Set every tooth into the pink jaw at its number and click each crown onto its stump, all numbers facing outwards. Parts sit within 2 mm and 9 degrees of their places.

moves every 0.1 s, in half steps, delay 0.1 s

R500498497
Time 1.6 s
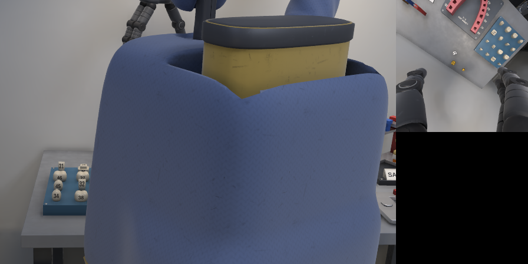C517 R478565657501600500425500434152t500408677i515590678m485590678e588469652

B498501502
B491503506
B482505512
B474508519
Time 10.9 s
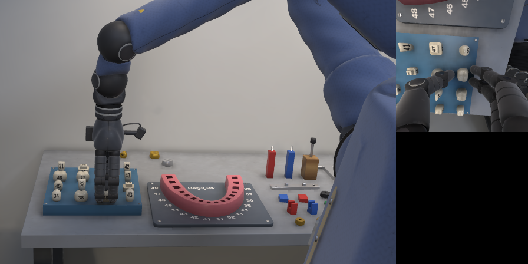C517 R457639582500600501514501401030t500473677i515526678m485526678e549501605

Rt500505500i500495500m500495500
Rt500505500i500495500m500495500
Rt500505500i500495500m500495500
Rt500500499i500495500m500500499
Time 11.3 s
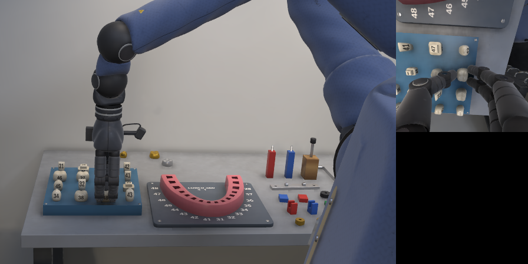C517 R457639582500600501514501401019t500478677i515520678m485521678e549501605

Rt500503499i500498499m500498499
Rt500506497i500497498m500495498
Rt500509497i500496498m500494498
Rt500507498i500497499m500495499
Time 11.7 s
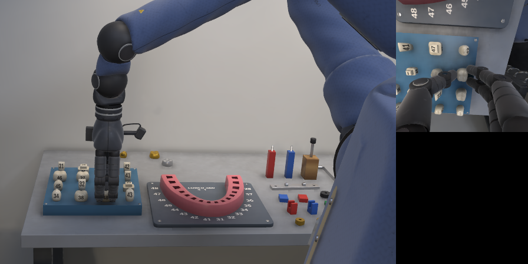C517 R457639582500600501514501401018t500479676i515519678m485520678e549501605

hold
Ri500496499
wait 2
R497494500m500494498
R497484500
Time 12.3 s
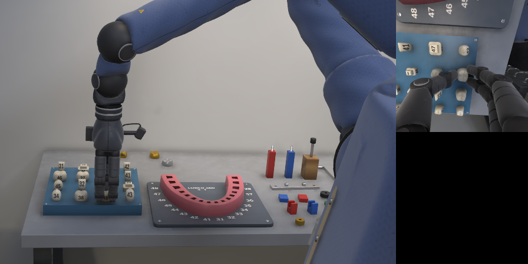C517 R457639582500600501514501401017t500480677i515519678m485520678e549501605

R499470498i500495498
R499458498
R499444498t500507498
R503434503500504500500
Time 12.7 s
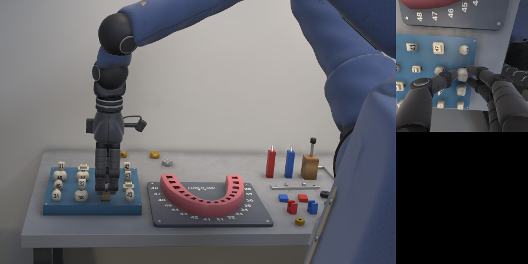C517 R457633582500600501514501401017t500480677i515519678m485520678e551498604

R518438519500522500500e557498511
R538452534499546498500
R553476550499568498500t500508497m500493498
R562492558499582498500
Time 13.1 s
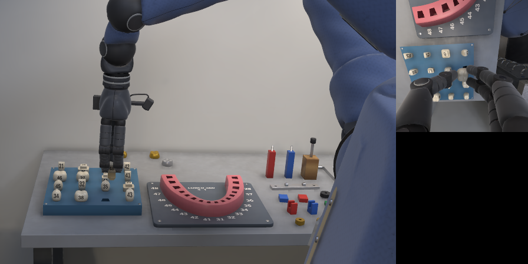C517 R463620587500600500492500400017t500480677i515519678m485520678e565497606

R567502561499590498500
R567502561499592498500
R566502560500590497500e586562536
R566502560500590497500
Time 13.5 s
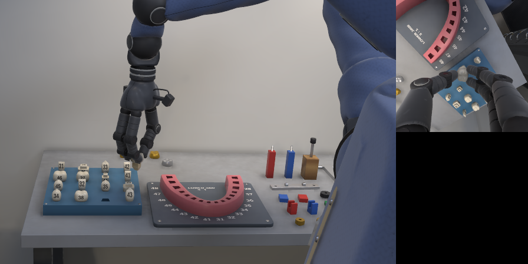C517 R477619601500600499433499426017t500480677i515519678m485520678e582507613

R563506560500586497500
R561512556502578499500
R544526542502552499500e554546516
R528540526500528497500e531522506
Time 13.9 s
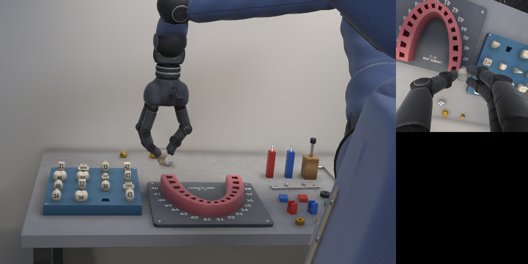C517 R490621613499600499403499475017t500480677i515519678m485520678e596518617

R510538512503512497500e512502498
R501528502e506498498
R499516498e506496498
R497508500e506496498
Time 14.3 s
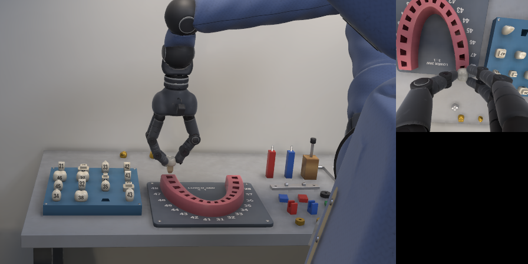C517 R493628615500600500401500483017t500480677i515519678m485520678e596514616

R497502500e507502499
hold
hold
R497502500
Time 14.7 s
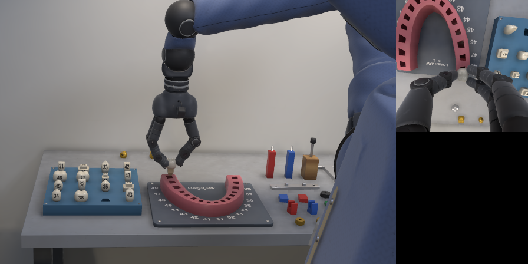C517 R493629615500600500401500483017t500480677i515519678m485520678e596513615

R494504499e507500499
R494506499e502490496
R496506498e503490495
R499508498500498500500e507500499
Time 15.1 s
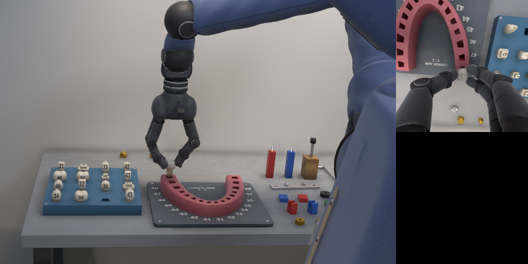C517 R492629615500600500401500483017t500480677i515519678m485520678e595510614

R497510500e508510504
R497510500
R497512500
R499510498
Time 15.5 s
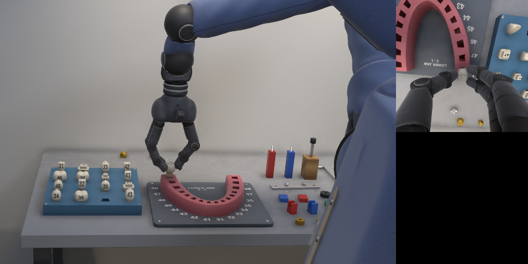C517 R492632615500600500402500482017t500480677i515519678m485520678e594509614

R497510497
R496510498
R496510498
R497510500
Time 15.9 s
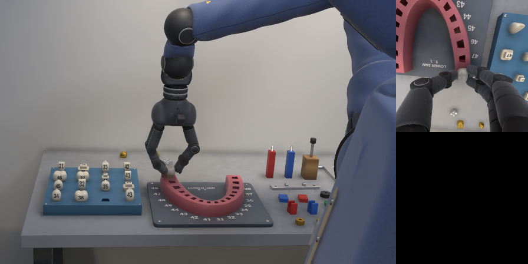C517 R492634615500600500402500482017t500480677i515519678m485520678e593510614

R497510500
R497508500
hold
hold
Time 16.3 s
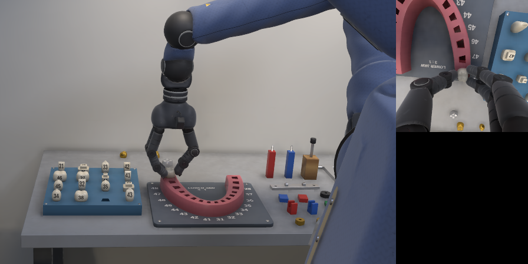C517 R492635615500600500402500482017t500480677i515519678m485520678e593511614

hold
Rt500504499i500498500m500496499
R496498498t500499500i500499500m500499500
R496496498t500498500i500502500m500502500
R497492500t500500499i500500499m500500499
R497474500t500500499i500502500m500502500
R492458496500498500500t500498500i500503500m500503500
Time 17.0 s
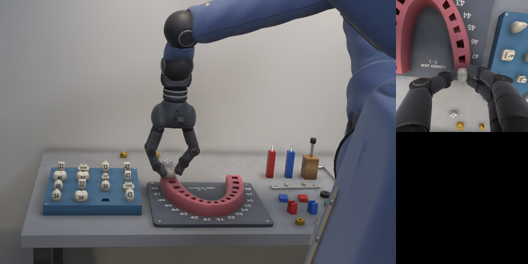C517 R492635615500600500402500482020t500478677i515520678m485521678e593510614

R467454493500484500500t500491500i500508500m500508500
R437464492499468498500i500508500
R407480490500450497500t500494500
R389494486502434499500m500502500
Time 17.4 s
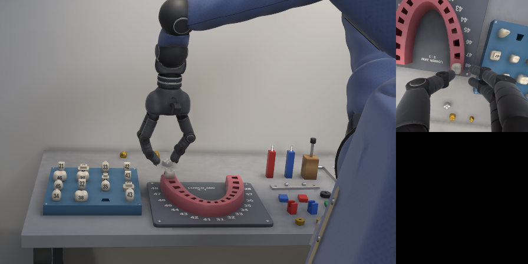C517 R484625614500600499406500467034t500471676i515527678m485528678e582501609

R375500485501426502500
R368498485501424502500
R359498485501420502500
R359500485501420502500e376496464
